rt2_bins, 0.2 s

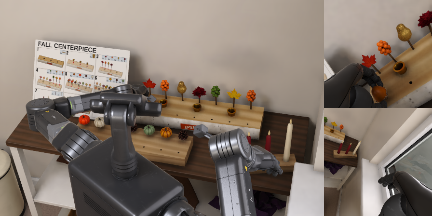R 187 -261 460, 0 0 -100, 100 0 0, 96, tips 15 -12 123, 21 106 124, 4 106 125, -13 107 122, -28 104 102. L 496 515 86, 21 12 -97, -83 -50 -24, 27, tips 14 -25 124, 23 -67 125, 6 -68 125, -10 -43 56, -22 -42 51. Base. Camera -560 -802 1446, 51 58 -63, 72 -69 -6

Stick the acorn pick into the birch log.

0 128 128 128 128 128 128 0 128 128 128 128 128 128 128 128 128 128 128 128 128 128 128 128 128 127 128 128 128 222 128 128 128 128 128 128 128 128 128 128 128 128 128 128 128 128 128 128
